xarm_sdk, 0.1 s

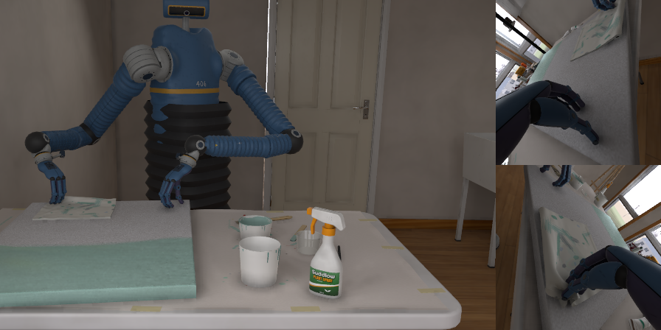R 19 -648 55, 0 0 -100, 100 6 0, 4, tips 15 20 145, 22 40 141, 5 39 141, -10 42 138. L 315 -320 50, 0 0 -100, -9 100 0, 57, tips 15 -5 144, 23 -76 142, 6 -77 142, -10 -77 138. Camera 1716 -1379 567, -68 71 -21, 72 70 2
right.set_servo_cartesian([18.7, -647.6, 55.4, 179.9, 0.0, 93.2])
right.set_gripper_position(32)
right.move_thumb(15.0, 20.1, 144.9)
right.move_index(22.5, 39.7, 141.4)
right.move_middle(5.4, 39.4, 141.1)
right.move_ring(-10.3, 41.9, 137.6)
left.set_servo_cartesian([314.7, -320.1, 50.0, -179.8, -0.1, -174.9])
left.set_gripper_position(414)
left.move_thumb(14.9, -5.2, 143.5)
left.move_index(23.2, -76.5, 142.2)
left.move_middle(6.2, -77.0, 142.1)
left.move_ring(-10.4, -77.4, 137.6)

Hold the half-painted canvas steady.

right.set_servo_cartesian([15.8, -647.4, 54.8, 179.9, 0.0, 93.2])
right.set_gripper_position(2)
right.move_thumb(15.1, 29.2, 145.1)
right.move_index(22.5, 47.7, 142.4)
right.move_middle(6.4, 48.4, 142.1)
right.move_ring(-10.3, 50.9, 137.6)
left.set_servo_cartesian([315.0, -319.2, 46.9, -180.1, -0.1, -174.7])
left.set_gripper_position(412)
left.move_thumb(14.9, -6.2, 143.5)
left.move_index(22.2, -76.4, 142.2)
left.move_middle(6.2, -77.1, 141.8)
left.move_ring(-10.3, -77.1, 137.6)
